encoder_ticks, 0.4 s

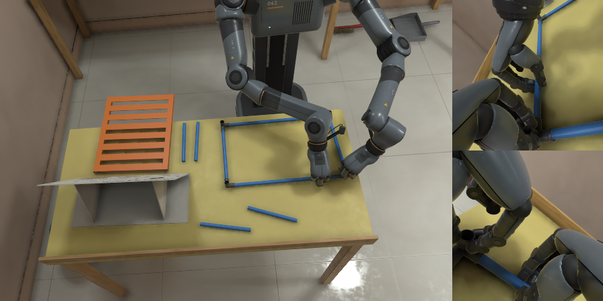R joints 55 10 -50 66 18 -73 60, 697 33 798, 0 2 -100, 100 -4 -1, 6, tips 15 32 124, 24 54 125, 6 55 125, -14 43 56. L joints 56 39 -44 70 84 -64 -36, 692 132 815, 0 0 -100, -43 90 0, 7, tips 17 -35 123, 25 -58 125, 6 -58 125, -14 -42 57. Torso joints 568. Base. Camera 1275 -282 2051, -51 -1 -86, 9 99 -6
2669,2167,1476,2805,2249,1221,2729,6,15,32,124,24,54,125,6,55,125,-14,43,56,2681,2493,1546,2849,3005,1320,1638,7,17,-35,123,25,-58,125,6,-58,125,-14,-42,57,568,0,0,2048

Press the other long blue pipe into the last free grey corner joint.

2674,2156,1473,2792,2247,1223,2734,0,19,58,114,23,40,119,6,44,119,-13,43,57,2683,2489,1548,2840,3011,1315,1622,0,20,-60,113,24,-46,120,6,-45,119,-13,-42,57,568,0,0,2048
